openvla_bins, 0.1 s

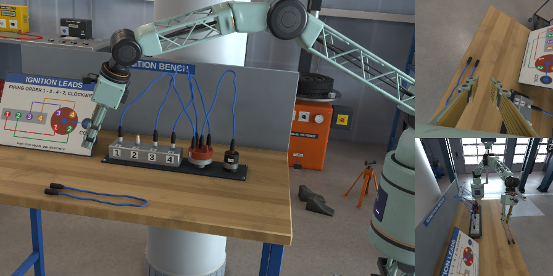R -382 0 1424, -43 78 46, -7 -54 84, 34. Base. Camera 692, 7 -94 -34

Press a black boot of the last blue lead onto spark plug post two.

120 134 128 121 130 141 49 128 128 128
